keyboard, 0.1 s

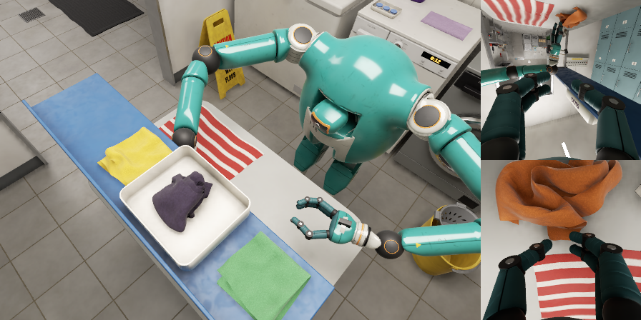R -168 936 506, -9 99 -10, -71 0 70, 26, tips 0 -22 145, 12 21 146, -12 21 147. L 182 772 336, -91 9 40, -40 0 -92, 32, tips 0 25 145, 12 -24 146, -12 -24 146. Base. Camera 1809, 2 83 55, 100 -2 0

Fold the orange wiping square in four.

R> a1 f5 s1 l1 L> x1
